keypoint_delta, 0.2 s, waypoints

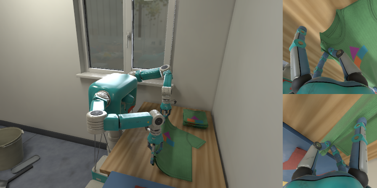R 93 646 737, 3 100 -1, 96 -4 -27, 0, tips 0 -6 123, 83 0 119, 0 8 123, -85 0 118. L 204 648 1127, 4 100 -1, 96 -4 -28, 0, tips 0 3 124, 75 0 122, 0 -11 124, -75 0 122. Base. Camera 1560, 1 38 93, 100 -3 0

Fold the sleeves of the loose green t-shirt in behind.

R511476496513501496504500499t500524482i502500499m500468473r499500500 L511476497504499498513500495t500474480i500500500m500534472r499500500 B500500500
